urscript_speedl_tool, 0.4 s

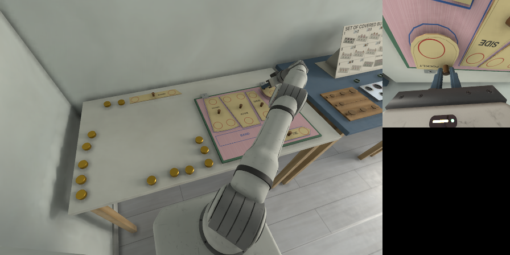R 444 667 846, -31 82 48, -85 -1 -53, 17. Base. Camera 718, 0 78 62, 100 0 0

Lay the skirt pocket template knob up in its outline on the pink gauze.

speedl(in_tool([0.002, 0.001, 0.004, 0.00, 0.00, 0.00]), a=5)
rq_move(223)
set_base([0.000, 0.000, 0.000])
